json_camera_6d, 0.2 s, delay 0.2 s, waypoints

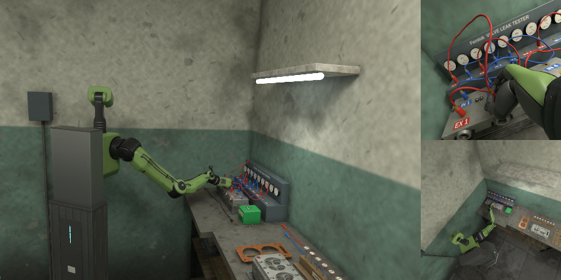R 122 313 1916, 19 43 88, 97 5 -23, 1, tips 19 35 106, 19 58 109, 6 46 63, -11 44 56. Base. Camera 1513, 5 -99 -16
{"arm": {"position": [0.122, 0.313, 1.916], "rotation": [0.138, -0.903, 0.406, 0.972, 0.046, -0.229], "gripper": 0.001, "thumb": [0.019, 0.035, 0.106], "index": [0.019, 0.058, 0.109], "middle": [0.006, 0.046, 0.063], "ring": [-0.011, 0.044, 0.056]}, "base": [0.000, 0.000, 0.000]}

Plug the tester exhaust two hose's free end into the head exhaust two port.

{"arm": {"position": [0.123, 0.312, 1.912], "rotation": [0.187, -0.898, 0.398, 0.963, 0.087, -0.256], "gripper": 0.000, "thumb": [0.018, 0.032, 0.105], "index": [0.019, 0.062, 0.106], "middle": [0.006, 0.043, 0.071], "ring": [-0.010, 0.042, 0.061]}, "base": [0.000, 0.000, 0.001]}
